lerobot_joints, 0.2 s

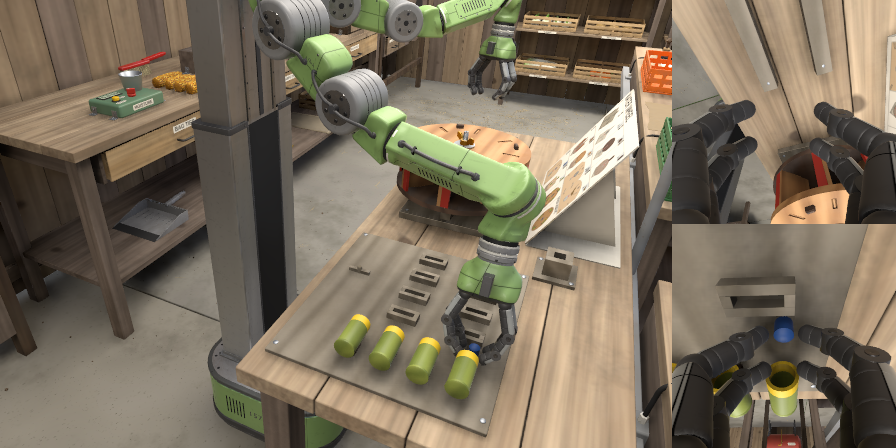R joints 12 26 14 42 132 94 144, 576 -386 835, 0 -34 -94, 100 0 0, 25, tips 18 -20 146, 18 20 146, -18 19 146, -18 -20 146. L joints 40 -14 77 44 123 149 -120, 399 443 1007, -4 -13 -99, 94 -34 0, 50, tips 18 33 147, 18 -33 147, -18 -33 146, -18 33 147. Torso joints 823. Base. Camera 632 -1011 1414, -37 77 -52, 90 44 1
{"right_j1.pos": 11.8, "right_j2.pos": 25.6, "right_j3.pos": 14.3, "right_j4.pos": 42.0, "right_j5.pos": 131.9, "right_j6.pos": 93.7, "right_j7.pos": 143.6, "right_grip.pos": 20, "right_thumb_x.pos": 18.2, "right_thumb_y.pos": -20.2, "right_thumb_z.pos": 146.3, "right_index_x.pos": 18.4, "right_index_y.pos": 20.3, "right_index_z.pos": 146.3, "right_middle_x.pos": -18.4, "right_middle_y.pos": 19.3, "right_middle_z.pos": 146.0, "right_ring_x.pos": -18.4, "right_ring_y.pos": -20.0, "right_ring_z.pos": 146.1, "left_j1.pos": 40.3, "left_j2.pos": -13.9, "left_j3.pos": 77.3, "left_j4.pos": 43.5, "left_j5.pos": 123.1, "left_j6.pos": 149.5, "left_j7.pos": -119.8, "left_grip.pos": 39, "left_thumb_x.pos": 18.4, "left_thumb_y.pos": 33.0, "left_thumb_z.pos": 146.8, "left_index_x.pos": 18.4, "left_index_y.pos": -32.6, "left_index_z.pos": 146.7, "left_middle_x.pos": -18.4, "left_middle_y.pos": -32.6, "left_middle_z.pos": 146.3, "left_ring_x.pos": -18.4, "left_ring_y.pos": 32.9, "left_ring_z.pos": 146.6, "t1.pos": 822.8, "forward.pos": 0.0, "left.pos": 0.0, "turn_left.pos": 0.0}

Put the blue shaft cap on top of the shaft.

{"right_j1.pos": 11.8, "right_j2.pos": 25.6, "right_j3.pos": 14.0, "right_j4.pos": 42.0, "right_j5.pos": 132.3, "right_j6.pos": 93.0, "right_j7.pos": 144.1, "right_grip.pos": 21, "right_thumb_x.pos": 18.2, "right_thumb_y.pos": -20.2, "right_thumb_z.pos": 146.3, "right_index_x.pos": 18.4, "right_index_y.pos": 21.3, "right_index_z.pos": 146.7, "right_middle_x.pos": -18.4, "right_middle_y.pos": 20.4, "right_middle_z.pos": 146.2, "right_ring_x.pos": -18.4, "right_ring_y.pos": -20.8, "right_ring_z.pos": 146.4, "left_j1.pos": 40.3, "left_j2.pos": -13.9, "left_j3.pos": 77.4, "left_j4.pos": 43.5, "left_j5.pos": 123.1, "left_j6.pos": 149.5, "left_j7.pos": -119.8, "left_grip.pos": 40, "left_thumb_x.pos": 18.4, "left_thumb_y.pos": 33.1, "left_thumb_z.pos": 146.7, "left_index_x.pos": 18.4, "left_index_y.pos": -32.5, "left_index_z.pos": 146.7, "left_middle_x.pos": -18.4, "left_middle_y.pos": -32.3, "left_middle_z.pos": 146.3, "left_ring_x.pos": -18.4, "left_ring_y.pos": 32.7, "left_ring_z.pos": 146.6, "t1.pos": 822.8, "forward.pos": 0.1, "left.pos": -0.1, "turn_left.pos": 0.0}
